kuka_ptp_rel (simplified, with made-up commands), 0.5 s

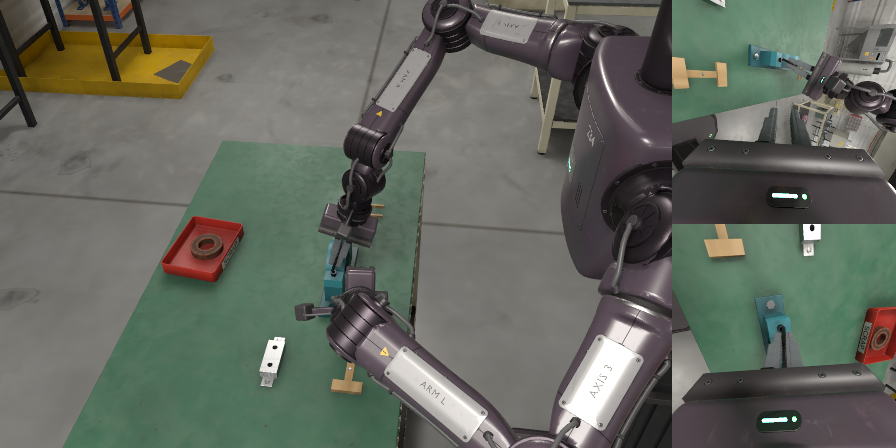R joints 93 33 -126 93 -43 -12 -120, 539 -151 126, 28 8 -96, 96 -4 28, 5. L joints 33 47 -44 105 -58 6 129, 461 38 241, 9 -81 -58, 4 -58 81, 18. Torso joints 911. Base. Camera 354 808 1076, 14 -74 -66, -99 -15 -4

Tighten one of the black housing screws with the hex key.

R: PTP_REL {A1 -0.49, A2 -0.19, A3 -0.10, A4 -0.52, A5 0.48, A6 -0.18, A7 -13.85}
R: GRIP(0.0)
L: PTP_REL {A1 -0.26, A2 -0.19, A3 0.31, A4 -0.11, A5 -0.20, A6 -0.13, A7 -0.20}
